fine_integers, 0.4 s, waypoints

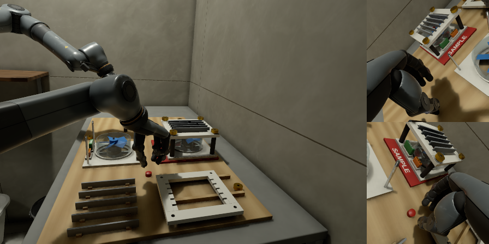R 669 -56 890, 0 0 -100, 86 51 0, 21, tips 17 28 123, 25 66 125, 6 66 124, -13 40 67. L 595 265 953, 1 0 -100, -96 26 -1, 35, tips 17 -21 124, 26 -72 124, 6 -73 124, -13 -41 66. Base. Camera 602 -574 1171, 27 91 -31, 96 -26 7
66938,-5558,88995,15573,27247,-55,2142,1697,2798,12337,2522,6575,12461,560,6604,12425,-1310,4021,6685,59527,26523,95346,-18985,24900,-75,3522,1697,-2085,12382,2584,-7222,12437,560,-7292,12432,-1316,-4069,6608,0,0,0

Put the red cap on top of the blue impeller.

66906,-5547,89017,15765,27176,-37,2118,1706,2748,12356,2514,6593,12465,560,6452,12374,-1312,4040,6576,60600,33487,94146,-18997,24876,-168,3525,1712,-2050,12299,2592,-7214,12440,560,-7283,12435,-1338,-4094,6600,-3,0,-8
